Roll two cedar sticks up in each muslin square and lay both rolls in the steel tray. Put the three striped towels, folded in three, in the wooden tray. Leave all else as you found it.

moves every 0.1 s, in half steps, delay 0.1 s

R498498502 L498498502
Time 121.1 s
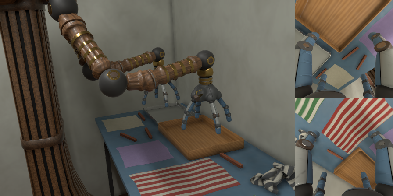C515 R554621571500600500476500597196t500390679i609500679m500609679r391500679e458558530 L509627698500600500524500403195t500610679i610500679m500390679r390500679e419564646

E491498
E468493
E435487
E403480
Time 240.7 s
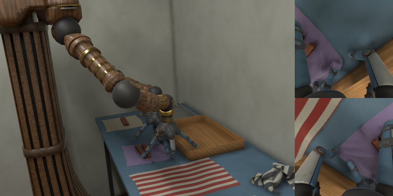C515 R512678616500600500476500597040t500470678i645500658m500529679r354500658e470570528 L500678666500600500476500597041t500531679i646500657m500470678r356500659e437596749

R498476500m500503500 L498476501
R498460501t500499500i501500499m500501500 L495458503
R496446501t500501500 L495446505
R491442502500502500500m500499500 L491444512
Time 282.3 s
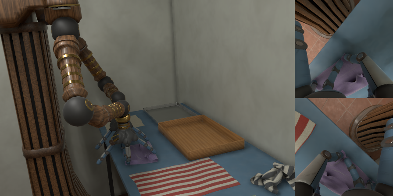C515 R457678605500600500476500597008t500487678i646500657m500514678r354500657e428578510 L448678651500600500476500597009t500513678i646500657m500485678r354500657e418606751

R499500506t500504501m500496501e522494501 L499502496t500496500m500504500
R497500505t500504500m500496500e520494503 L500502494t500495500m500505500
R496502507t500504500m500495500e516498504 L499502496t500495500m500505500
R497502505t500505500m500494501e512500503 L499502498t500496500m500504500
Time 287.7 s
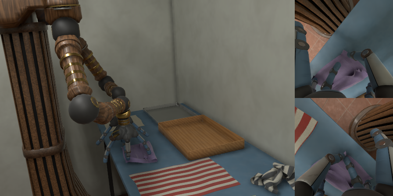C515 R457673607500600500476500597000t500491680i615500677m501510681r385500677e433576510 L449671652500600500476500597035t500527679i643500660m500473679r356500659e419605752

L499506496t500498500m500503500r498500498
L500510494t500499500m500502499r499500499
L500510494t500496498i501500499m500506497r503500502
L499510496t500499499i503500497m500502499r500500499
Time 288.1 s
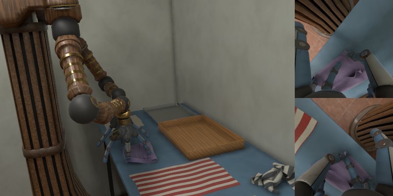C515 R457673607500600500476500597000t500491680i615500677m501510681r385500677e433576510 L449673651500600500476500597026t500523678i642500661m500478678r355500659e419606750

L497512497t500497499i502500498m500504499r501500501
L496512499t500496498i499500501m500507497r504500504
L498512500t500494498i495500504m500509496r507500506
L498512500t500503502i505500496m500495503r498500498
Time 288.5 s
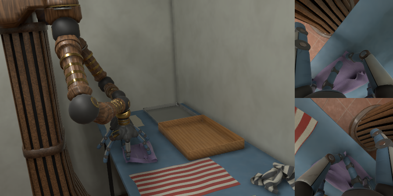C515 R457673607500600500476500597000t500491680i615500677m501510681r385500677e433576510 L449676650500600500476500597014t500519676i639500664m500485675r359500662e419606750

L498510501
L498506501i507500494r494500495
hold
hold
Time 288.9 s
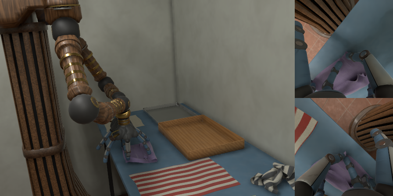C515 R457673607500600500476500597000t500491680i615500677m501510681r385500677e433576510 L449678650500600500476500597023t500522678i646500657m500479678r354500657e419606750

Rt500514492i501500500m499481489 L498502500t500499501m500501501
Rt500516491m499478487 L499502498t500497501m500503501
Rm499478486 L499502498m500504501
Ri499500500 L499504498t500496500m500504500
Rm499477486 L499504498t500496500m500504500
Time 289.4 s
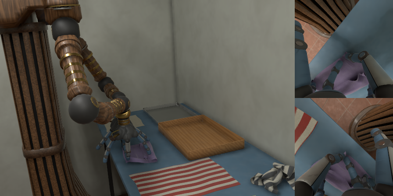C515 R457673607500600500476500597000t500492680i616500677m501510681r385500677e433576510 L449678649500600500476500597015t500518678i646500657m500483679r354500657e419607749

L499504498t500496501m500504501
Rt500516490 L499502498t500497501m500504501
L499504498t500496501m500504501
L499504498t500496500m500505500
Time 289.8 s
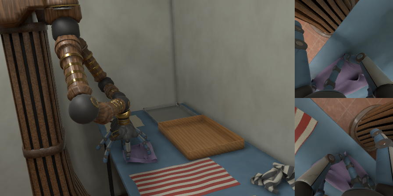C515 R457673607500600500476500597000t500492680i615500677m501509681r385500677e433576510 L450678648500600500476500597003t500512679i646500657m500489679r354500657e419607748

L499504498t500496500m500505501
Lt500500499m500506502
Lt500496498m500505498
L498506501t500488494i497500503m500511492r505500505
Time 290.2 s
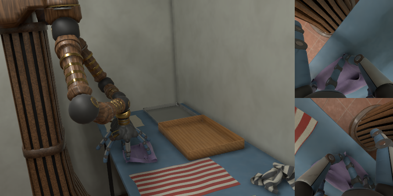C515 R457673607500600500476500597000t500492680i615500677m501509681r385500677e433576510 L450677648500600500476500597000t500514681i646500657m500495681r354500657e419607747

Lt500483491i493500506m500516487r507500506
Lt500483491i491500508m500519486r508500506
Li492500506r508500506
Li492500506r508500506
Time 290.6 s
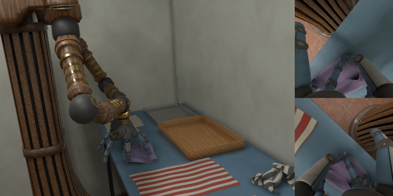C515 R457673607500600500476500597000t500492680i615500677m501509681r385500677e433576510 L450677648500600500476500597000t500510679i639500664m500492680r362500664e419607747

L498502500i493500505r508500505
L500500502r508500505
R500498502 L500494502r508500505
R500496502 L500486502i501500499r508500505
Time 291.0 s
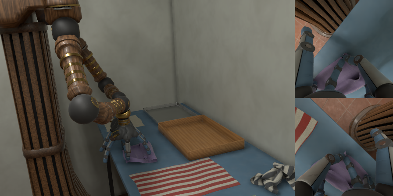C515 R457673607500600500476500597000t500492680i615500677m501509681r385500677e433577510 L450677648500600500476500597000t500509679i628500672m500491680r372500670e419607747

R500494502 L500482502r509500505
R500494500 L499480504
R500494500 L499480504r505500502
R501490502 L501480502r504500501
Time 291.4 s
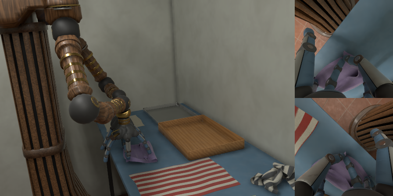C515 R458672607500600500476500597000t500492680i615500677m501509681r385500677e433576510 L450673648500600500476500597000t500509679i624500674m500491680r382500676e420606748

R503484503 L504480501r503500501
R506482501 L503482503
R506484501 L505484503
R503486503 L503486503
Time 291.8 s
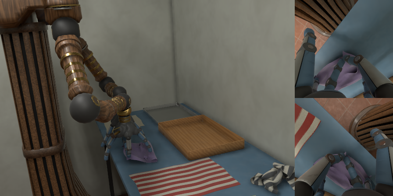C515 R460669607500600500476500597000t500492680i615500677m501509681r385500677e434575510 L452669649500600500476500597000t500509679i624500674m500491680r384500677e421606748

R501490502 L501488502
hold
R498498501
hold
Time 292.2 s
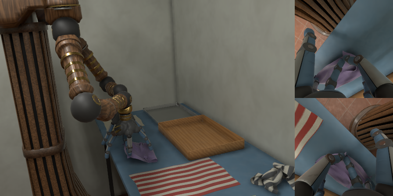C515 R460667607500600500476500597000t500492680i615500677m501509681r385500677e435575510 L452667649500600500476500597000t500509679i624500674m500491680r384500677e421606748

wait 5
R501494502 L501494502e497504495
R507488504 L505488503
R513480505 L510482502
R515476506e505500503 L514478503
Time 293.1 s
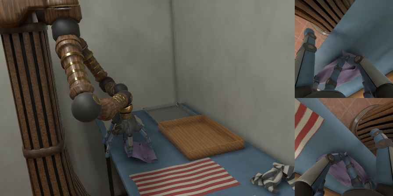C515 R462665608500600500476500597000t500492680i615500677m501509681r385500677e436575510 L454665649500600500476500597000t500509679i624500674m500491680r384500677e421606747

R517476504 L515476506
R519476505 L515476508
R519476507 L515478506
R519478507 L519480507
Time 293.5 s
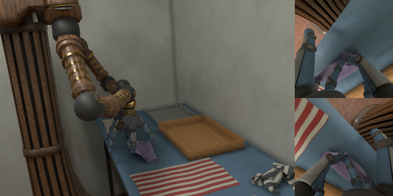C515 R467660609500600500476500597000t500492680i615500677m501509681r385500677e438574511 L458660650500600500476500597000t500509679i624500674m500491680r384500677e423605747

R521480505 L521482507
R523482506 L523482506
R525484506 L525484506
R525486506 L525486506e531480508
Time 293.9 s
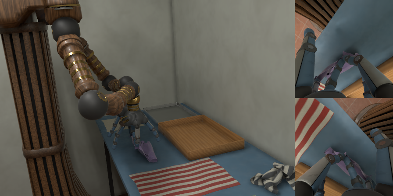C515 R472656610500600500476500597000t500492680i615500677m501509681r385500677e442574512 L463656651500600500476500597000t500509679i624500674m500491680r384500677e426604747

R525486508 L525486506e546468513
R527488507 L527488509e536474511
R527490507 L527490509
R527492507 L527492507
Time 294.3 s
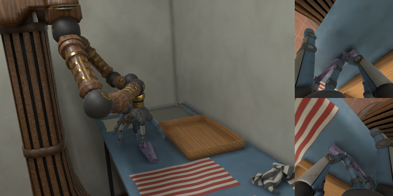C515 R479654611500600500476500597000t500492680i615500677m501509681r385500677e446574514 L470654653500600500476500597000t500509679i624500674m500491680r384500677e434598749

R527492507 L527494507
R527494507e514506512 L527494507
R529496509 L527496507
R529498509 L529498507
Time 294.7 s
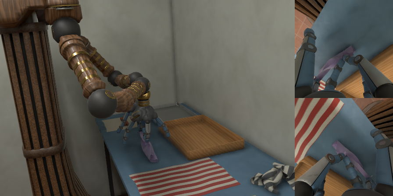C515 R486653613500600500476500597000t500492680i615500677m501509681r385500677e449575516 L476653654499600500476500597000t500509679i624500674m500491680r384500677e437597749

R527500507 L529500507
R527502507500500498500 L527502507
R527506507 L527504509
R527506509 L527506509
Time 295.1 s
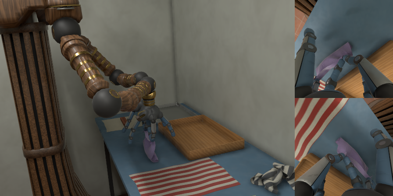C515 R492654614500600500476500597000t500492680i615500677m501509681r385500677e453575518 L483654655499600500476500597000t500509679i624500674m500491680r384500677e439595748

R527508507 L527508507
R525510506 L527510507
R525512506 L525512508
R525514506 L523514506
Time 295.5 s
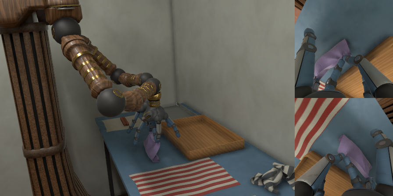C515 R499656615500600500476500597000t500492680i615500677m501509681r385500677e456576521 L490656657499600500476500597000t500509679i624500674m500491680r384500677e441594748

R523514506 L521516505
R521516505 L521518507
R519518507 L521518507
R519520507 L519520505
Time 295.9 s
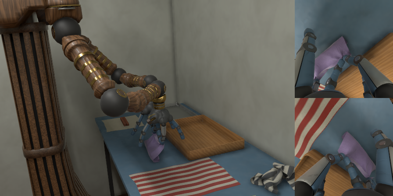C515 R504660616500600500476500597000t500492680i615500677m501509681r385500677e459577524 L495660657499600500476500597000t500509679i624500674m500491680r384500677e442593747

R517522504 L517522504
R514524503 L514524503
R510518502 L509520504e507496498
R505512503 L505512503
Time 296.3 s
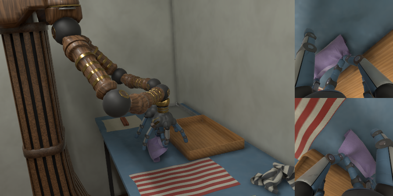C515 R508666617500600500476500597000t500492680i615500677m501509681r385500677e460578526 L499666658499600500476500597000t500509679i624500674m500491680r384500677e443593746

R501506502 L503504503
hold
hold
hold
R500502502 L498502501
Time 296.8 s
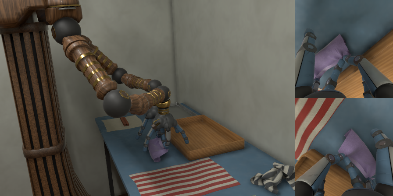C515 R509667617500600500476500597000t500492680i615500677m501509681r385500677e460578527 L500667658500600500476500597000t500509679i624500674m500491680r384500677e443593746

R501506502 L500508502
R503512503 L503512503
R505516503 L506514501
R505516503 L504516501
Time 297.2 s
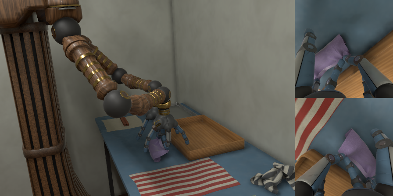C515 R510669617500600500476500597000t500492680i615500677m501509681r385500677e461579528 L501669659500600500476500597000t500509679i624500674m500491680r384500677e443593745

R505516503 L503518503
R503518503 L503518503
R501518502 L501516502
R501514502 L500514502
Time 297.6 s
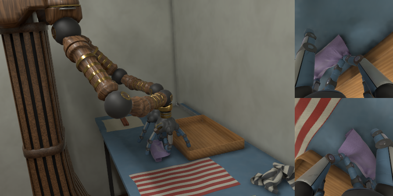C515 R511673618500600500476500597000t500492680i615500677m501509681r385500677e461581530 L502673659500600500476500597000t500509679i624500674m500491680r384500677e443594744

R501508502 L500510502
L500504502
hold
hold
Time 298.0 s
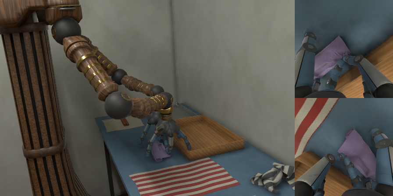C515 R512675618500600500476500597000t500492680i615500677m501509681r385500677e461581530 L502675659500600500476500597000t500509679i624500674m500491680r384500677e443594744

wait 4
R500500498t500515491i501500500m499478487r499500500 L497498503t500487492m500520487r499500500
R501500496t500506495i511500495m499489492r489500495 L499500506t500495495m500510492r490500495
R501498496t500492498i517500491m499505496r480500489 L499500506t500507499i513500491m500494497r480500489
R501498496t500489498i525500484m499514498r479500487 L499500506t500515501i521500484m500485500r481500488
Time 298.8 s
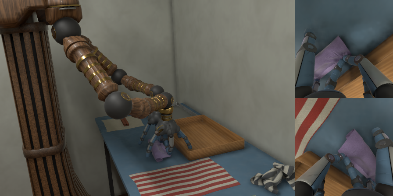C515 R512675617500600500476500597000t500490679i625500673m500510679r374500672e461581530 L502675659500600500476500597000t500510678i626500673m500491678r374500672e442594744

R501500496t500484500i521500485m499516500r484500489 L500498506t500515501i518500486m501484500r484500489
R500500498t500490501m500512502r488500490 L500498508t500508500i513500490m500489501r487500490
R500500498t500496501m500505501 L498500508
R503498497r496500496 L499500506i507500494m500499501
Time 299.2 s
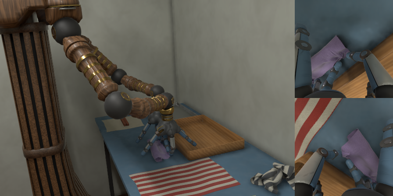C515 R513676616500600500476500597029t500476679i645500658m500524679r358500661e461581529 L503675661500600500476500597029t500524678i641500662m500476678r356500659e442594745

R501498496r497500497 L499498506
R501498496r497500497 L499498506i504500496
hold
Rr497500497
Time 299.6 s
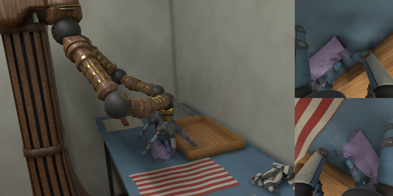C515 R514676615500600500476500597029t500476679i646500658m500524679r360500663e461580529 L503676662500600500476500597029t500524678i643500660m500476679r355500658e442594746

Rr497500497 Li504500496
Rr497500497
Rr497500497 L498496501
R498486501 L497486503
R498470501 L497472503
R496456499 L497456505
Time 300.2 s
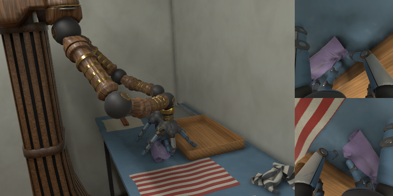C515 R514673615501600500476500597029t500476679i646500658m500524679r363500665e461579528 L503672662500600500476500597029t500524678i643500660m500476679r355500658e442594746

R493446502 L496446509e513482515
R490450506500506500500 L491448520
R488460507500514500500r494500495 L487456534
R484472508500522502500 L481468545
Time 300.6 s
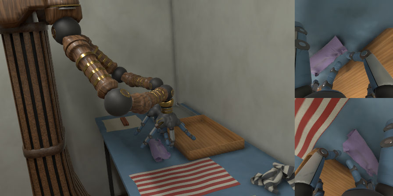C515 R512663616501600500479500598029t500476679i646500658m500524679r363500665e461577526 L502663665500600500476500597029t500524678i643500660m500476679r355500658e442591752

R483480510500526502500 L479478552
R485486511500528500500r495500496 L476486556
R483488510500528500500r495500496 L476488556
R483488510498526500500r495500496 L476486556
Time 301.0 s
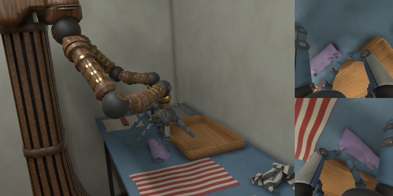C515 R509659618500600500500500600029t500476679i646500658m500524679r359500662e457582527 L497658676500600499476501597029t500524678i643500660m500476679r354500658e434592762

R481490512498526500500r496500496 L478486556e475490543
R481490512500526500500m500499500 L478488556
R481490512500526500500r497500497 L478488556
R481490512500528502500 L478486556
